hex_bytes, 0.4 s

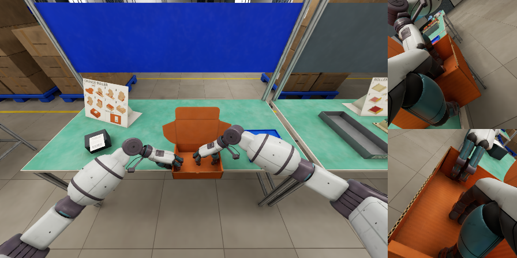R 71 666 394, -1 100 0, -100 -1 4, 60, tips 22 18 154, 30 98 155, 6 98 155. L -114 660 357, 26 96 6, -97 26 -2, 11, tips 22 -51 151, 30 -82 153, 6 -83 153. Base. Head 0 45. Camera 690, 0 71 71, 100 0 0

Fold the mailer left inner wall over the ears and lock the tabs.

8008008008008008008177F680C7FD8008008007F27FF8018017FA7E67CA7FF7FFFF38017EF7FF8048157F980C8127F5800800800800800
